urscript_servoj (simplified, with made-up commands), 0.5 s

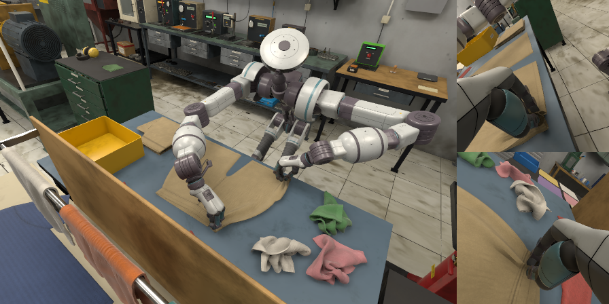R joints 117 8 -75 54 98 -65 -40, 921 156 21, 1 3 -100, 18 98 3, 0, tips 22 51 151, 29 70 154, 6 68 153. L joints 2 99 26 132 117 -48 -46, 503 269 21, 0 -2 -100, -17 98 -2, 0, tips 22 -52 151, 30 -70 154, 6 -69 153. Torso joints 267. Base. Camera 1381 523 825, -65 -45 -61, -60 80 5
right: servoj([2.0489, 0.1428, -1.3010, 0.9348, 1.7119, -1.1275, -0.7066])
right: rq_move(255)
right: set_thumb([0.022, 0.051, 0.151])
right: set_index([0.029, 0.070, 0.154])
right: set_middle([0.006, 0.068, 0.153])
left: servoj([0.0298, 1.7357, 0.4557, 2.3006, 2.0425, -0.8390, -0.8068])
left: rq_move(255)
left: set_thumb([0.022, -0.052, 0.151])
left: set_index([0.030, -0.070, 0.154])
left: set_middle([0.006, -0.069, 0.153])
set_torso([0.267])
set_base([0.000, 0.000, 0.0000])

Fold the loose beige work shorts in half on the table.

right: servoj([2.0522, 0.1519, -1.2984, 0.9437, 1.7113, -1.1344, -0.7031])
right: set_thumb([0.024, 0.073, 0.142])
right: set_index([0.029, 0.052, 0.147])
right: set_middle([0.006, 0.062, 0.151])
left: servoj([0.0352, 1.7564, 0.4657, 2.3112, 2.0518, -0.8291, -0.7854])
left: set_thumb([0.025, -0.073, 0.142])
left: set_index([0.029, -0.053, 0.147])
left: set_middle([0.006, -0.063, 0.150])
